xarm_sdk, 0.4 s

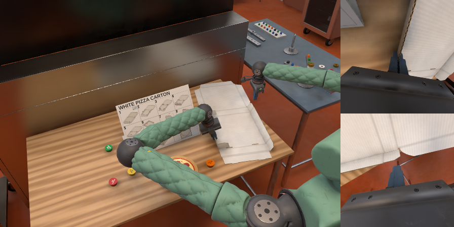R 943 -162 902, 0 0 -100, 99 -11 0, 0. L 744 165 842, -3 -31 -95, -10 -94 31, 2. Base. Camera -331 587 2023, 75 -12 -65, -22 -97 -6
right.set_servo_cartesian([943.3, -161.7, 901.8, -179.9, 0.1, 83.7])
right.set_gripper_position(0)
left.set_servo_cartesian([744.4, 165.1, 842.5, 161.7, -0.1, -5.8])
left.set_gripper_position(16)
base.move(0.0, 0.0, 0.0)

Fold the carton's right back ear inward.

right.set_servo_cartesian([944.5, -170.0, 868.7, -179.9, 0.2, 84.2])
left.set_servo_cartesian([744.0, 165.9, 838.0, 162.1, 0.1, -5.9])
left.set_gripper_position(0)
